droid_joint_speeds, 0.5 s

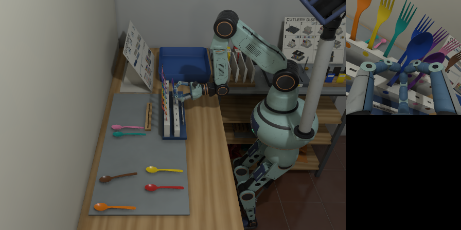R joints 17 44 139 -20 -90 88, 512 -71 980, 99 6 -15, 7 -100 2, 8, tips 0 -14 132, 9 6 132, -9 6 131. Torso joints 303. Base. Camera 531 1266 1973, -1 -76 -65, -100 0 2

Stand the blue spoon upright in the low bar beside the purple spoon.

[-0.04, 0.06, -0.02, 0.08, -0.04, -0.01, 1.00, 0.000, 0.000, 0.000, 0.000, 0.000, 0.000, 0.000, 0.000, 0.000, 0.000, 0.000, 0.000, 0.000]
